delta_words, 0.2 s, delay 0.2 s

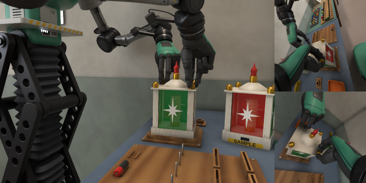R 152 54 612, 0 100 0, 53 0 85, 9, tips 17 35 123, 23 59 125, 5 59 124, -10 40 61, -21 39 54. L 87 55 746, 0 100 1, -11 -1 99, 9, tips 15 -35 124, 25 -58 125, 6 -59 125, -10 -40 60, -21 -40 54. Base. Camera 1028, 0 13 99, 100 0 0

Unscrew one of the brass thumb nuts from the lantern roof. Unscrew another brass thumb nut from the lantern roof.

R right 1 down 1 away 1 ccw 47 close 9t499515495i498492497m500494497r500501497l500501498 L right 1 up 1 ccw 47 tipright 1 close 9t503482494i498509497m500508497r500499496l500499497 B500500500
